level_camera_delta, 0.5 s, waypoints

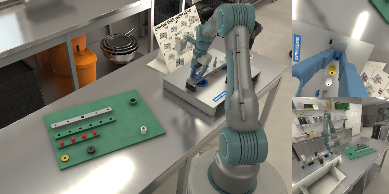R 250 897 1253, -10 99 9, -69 -13 71, 20. Base. Camera 1041, 0 64 77, 100 -1 0

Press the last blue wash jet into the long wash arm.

R500506500500500500480 B500500500
